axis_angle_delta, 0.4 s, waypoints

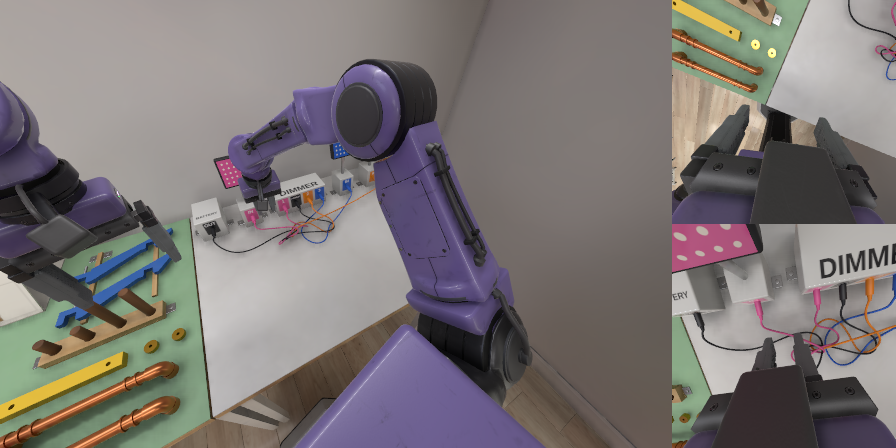R 620 -235 940, 26 -6 -96, -24 -97 0, 28. L 422 41 1118, 0 0 -100, 0 -100 0, 94. Base. Head -42 46. Camera 110 -54 1381, 52 -47 -71, -67 -74 0

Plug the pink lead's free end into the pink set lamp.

right position: -8.5 -7.3 4.3; rotation: 0.11 0.99 0.10 0.5; gripper: 2.7
left position: 0.0 0.0 0.0
base: 0.0 0.0 0.0
